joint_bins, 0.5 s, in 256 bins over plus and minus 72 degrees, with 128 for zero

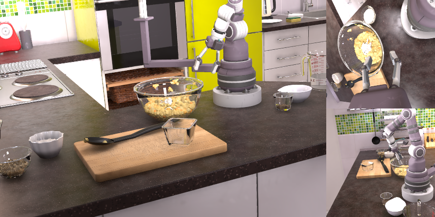R joints -61 5 -49 132 32 51 -45, 162 -60 159, -9 -42 -90, -55 78 -30, 48. Camera 1561 387 480, -88 -38 -29, -38 92 -7

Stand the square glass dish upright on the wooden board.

128 127 128 129 129 128 130 132
